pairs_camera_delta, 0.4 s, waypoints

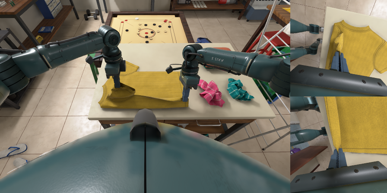R 186 9 624, 0 87 49, -1 -49 87, 3. L -123 -55 598, 0 70 71, -1 -71 70, 3. Base. Head 0 55. Camera 1354, 0 -57 -82

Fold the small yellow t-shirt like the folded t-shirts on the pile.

R: position x=-1 y=-3 z=+18 rotation rx=-6.4 ry=+0.3 rz=-0.1 grip=-3 | L: position x=+0 y=-12 z=+51 rotation rx=-2.5 ry=+0.0 rz=+0.0 grip=-3
